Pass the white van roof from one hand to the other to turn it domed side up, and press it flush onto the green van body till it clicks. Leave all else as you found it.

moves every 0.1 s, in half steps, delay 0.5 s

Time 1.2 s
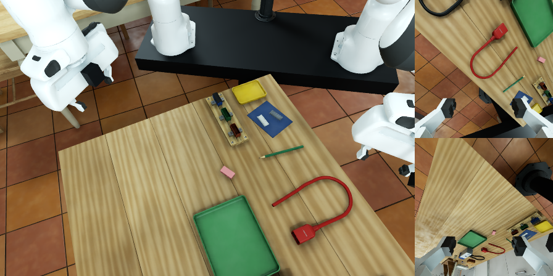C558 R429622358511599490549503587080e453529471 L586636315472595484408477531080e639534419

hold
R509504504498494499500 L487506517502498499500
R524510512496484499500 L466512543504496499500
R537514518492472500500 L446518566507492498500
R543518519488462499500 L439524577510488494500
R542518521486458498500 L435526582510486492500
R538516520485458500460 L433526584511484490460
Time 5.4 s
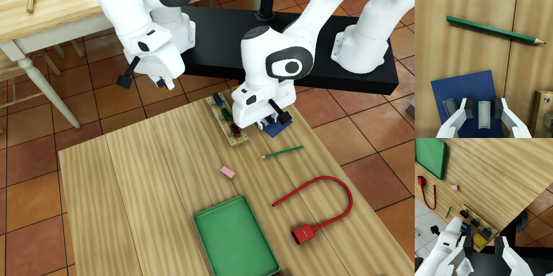C558 R467638376530590469430543556030e457528487 L538681372518593467412500452027e600545412

R530500489491498485500 L499478498
R556500477480496472500 L497452497501502502500
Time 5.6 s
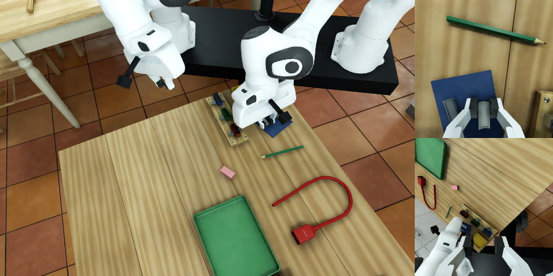C558 R467638376530590469430543556030e457528487 L538681372518593467412500452016e600545412

R560500476476496467500 L491432494507512514500
R555498479475496462500 L488422491511522528500
R553496479474494458500 L485426486513528538500
R549494480472494458500 L483438485514530543500
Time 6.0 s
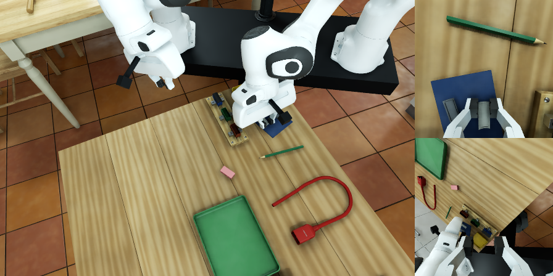C558 R467638376530590469430543556030e457528487 L538681372518593467412500452016e600545412

R538494481473496462500 L484452483510528540500e539490500
R531494485478496467500 L484460483507524537500e540498481
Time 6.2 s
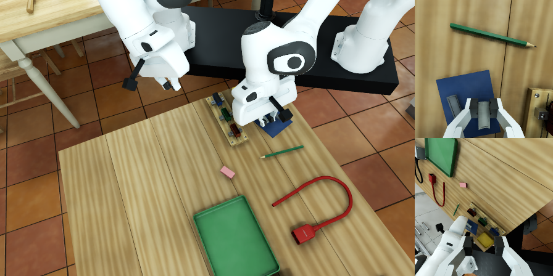C558 R473637374540584463434555552030e456528483 L538675371517593467412499453016e603542415

R526494486479496468500 L483466485505522534500e548506465
R528492489480496466500 L484468483505524536500e569518440
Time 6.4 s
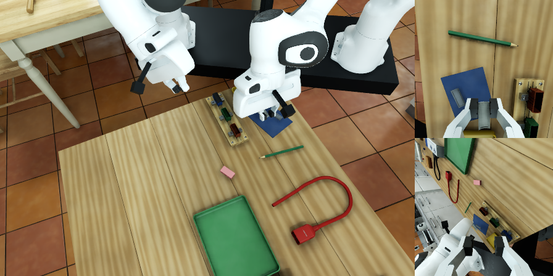C558 R479637371552573456442568544030e455528480 L537666370505595470409492460016e608537420

R528492487478496465500 L482462481504526540500
R531492485475496462500 L479458476505526545500
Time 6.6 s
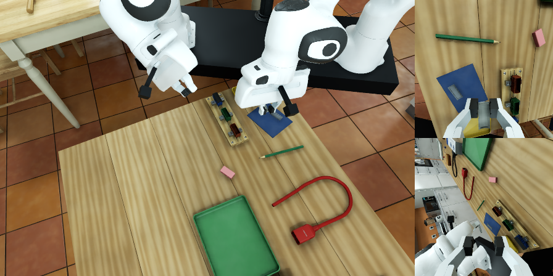C558 R485637369564558450453581535030e455528476 L535659369486596475407479471016e613535423

R533490486472496458500 L474452473504528549500
R533488484470494457500 L471450470503530552500
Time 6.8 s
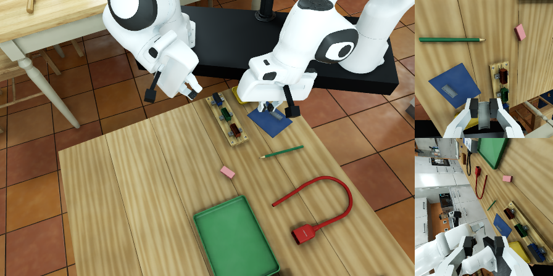C558 R488636367571545446463589527030e455528473 L533655367471593480408467479016e617534421

R536488482470494457500 L469450467500528554500
R540486481472494458500 L467448460500526556500
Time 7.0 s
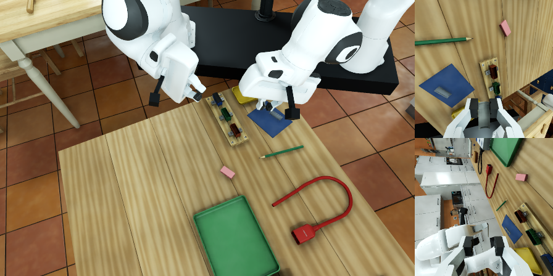C558 R492635366576531444475595519030e455529469 L531651366457589484412455487016e624536416

R545482479475494462500 L462444455498524555500
R541482478484496473500 L461448453498520549500
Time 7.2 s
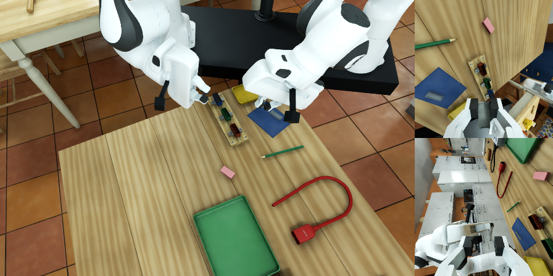C558 R495634364580515442488599509030e456530463 L529646364442581490419442495016e637541405

R531486483493498488500 L462454455500516539500
R519492490 L473468468499510527500
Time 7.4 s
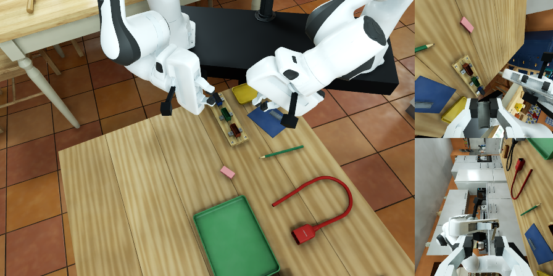C558 R499633362582495443504600497030e457533454 L526641361428569499431428504016e651554393

L490488483
hold
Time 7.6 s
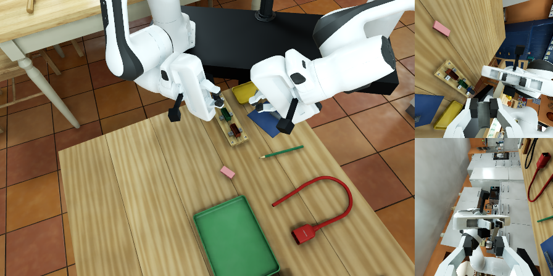C558 R504631360581476446520597487030e459538444 L522635357416553506448416511016e663573384

R500500500
hold
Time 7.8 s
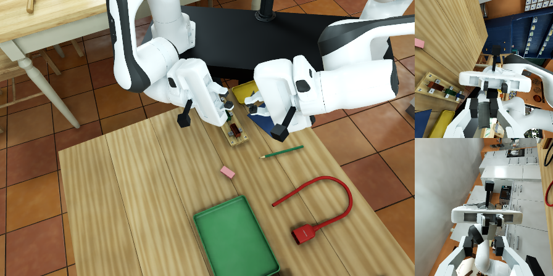C558 R509629357578464449530593481030e460542438 L517630351408537513465408516016e668594379

R507496496
R518490488501500498500
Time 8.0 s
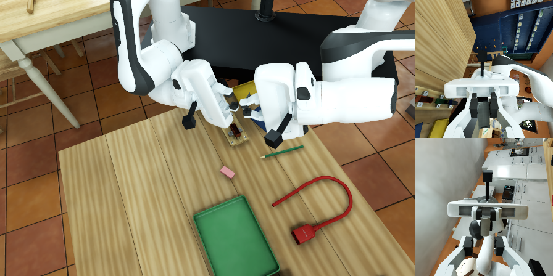C558 R511628356578463450531593479030e461542437 L515626347405528517476405518016e667606377

R524488486
R521492489
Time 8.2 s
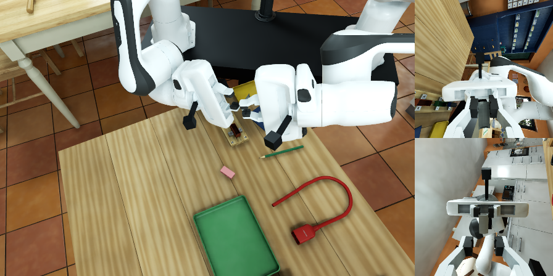C558 R511629356578463450531593480030e461542437 L514626347405526517477404518016e667608377

R515494491
R512494493
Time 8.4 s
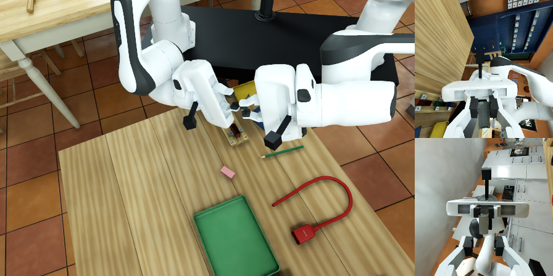C558 R511628356578463450531593480030e461542437 L514626347405526517477404518016e667608377

R508496494
R503498497
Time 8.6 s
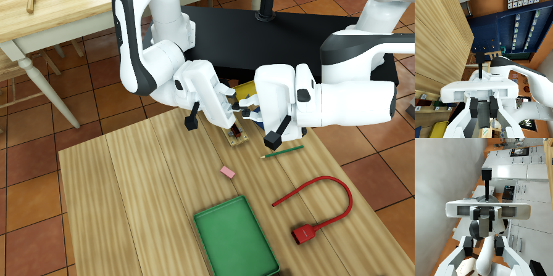C558 R513627354578462450532593480030e462542437 L514626347405526517477404518016e667608377

R500500500
R499500502500500500484
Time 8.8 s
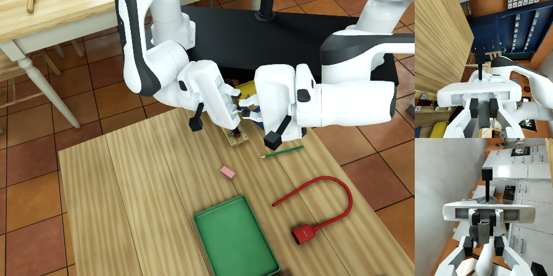C558 R515627353578462450532592480030e463542438 L514626347405526517477404518016e667608377

hold
hold
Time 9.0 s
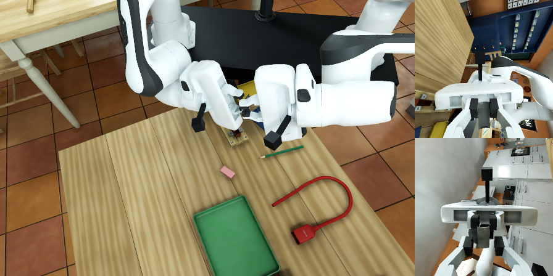C558 R517626352578462450532593480030e463542438 L514626347405526517477404518016e667608377

hold
hold
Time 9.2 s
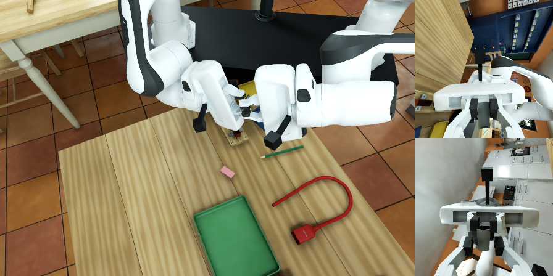C558 R517626352578462450532593480030e463542438 L514626347405526517477404518016e667608377

hold
hold
